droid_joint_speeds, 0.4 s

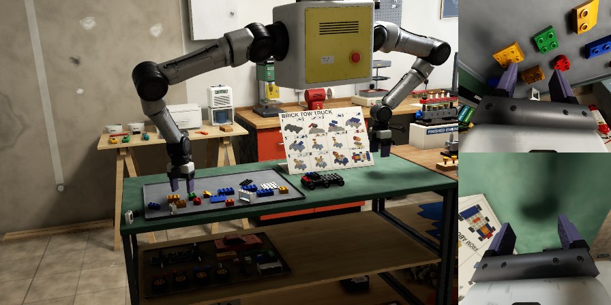R joints 18 82 -91 125 24 -46 -6, 140 -400 922, 0 0 -100, -98 19 0, 77. L joints 34 76 -94 103 54 -39 -3, 260 472 886, 0 -1 -100, -74 -68 1, 59. Torso joints 564. Camera -1247 892 1436, 89 -37 -26, -40 -92 -6

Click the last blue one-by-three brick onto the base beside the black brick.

[0.00, 0.00, 0.00, -0.01, 0.00, 0.00, 0.00, 0.18, 0.18, 0.04, -0.20, -0.57, 0.80, 0.30, -1.18, 0.38, 0.002]
